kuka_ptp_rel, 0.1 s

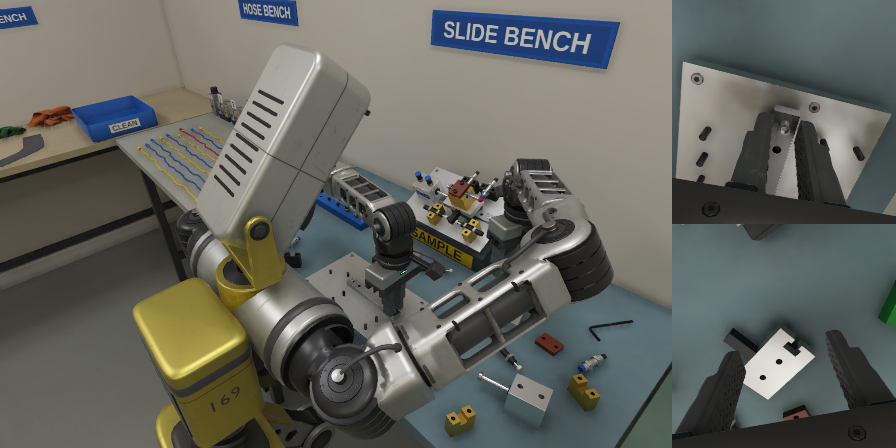R joints 115 21 -119 70 -61 81 -31, 540 -140 87, 0 0 -100, 95 -32 0, 62. L joints 93 10 -86 112 -85 93 -166, 308 -31 43, 0 0 -100, -100 -4 0, 19. Torso joints 323. Base. Camera -136 -461 659, 49 67 -55, 78 -62 -6

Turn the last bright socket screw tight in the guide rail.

; hold
